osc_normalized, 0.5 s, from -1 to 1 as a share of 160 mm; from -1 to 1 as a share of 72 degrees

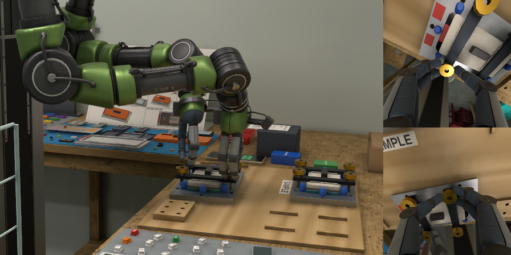R 431 45 60, 0 1 -100, -4 -100 -1, 18, tips 0 -15 144, 12 20 146, -12 19 146. L 315 115 62, -1 1 -100, 43 -90 -1, 23, tips 0 21 145, 12 -19 146, -12 -20 146. Base. Camera 669 -1224 411, -25 95 -20, 97 26 3

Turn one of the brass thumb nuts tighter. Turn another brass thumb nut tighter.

[0.000, 0.000, 0.000, 0.000, 0.000, 0.000, 0.96, 0.000, 0.000, 0.000, 0.000, 0.000, 0.000, 0.000, 0.000, 0.000, 0.005, 0.007, -0.002, -0.007, -0.003, 0.306, 0.68, 0.000, 0.007, 0.001, 0.000, 0.033, 0.000, 0.000, 0.027, 0.001, 0.000, 0.000, 0.000]
